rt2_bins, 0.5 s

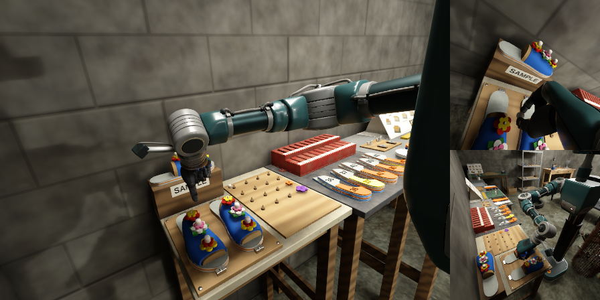R 536 179 135, 0 0 -100, 96 -28 0, 3, tips 15 34 124, 16 58 125, 6 45 62, -10 42 56, -22 42 51. Base. Camera 39 289 419, 87 -38 -32, -43 -90 -10

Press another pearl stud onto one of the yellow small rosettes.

0 120 141 118 128 128 130 254 128 128 128 128 128 128 128 128 128 128 128 128 128 128 128 128 128 128
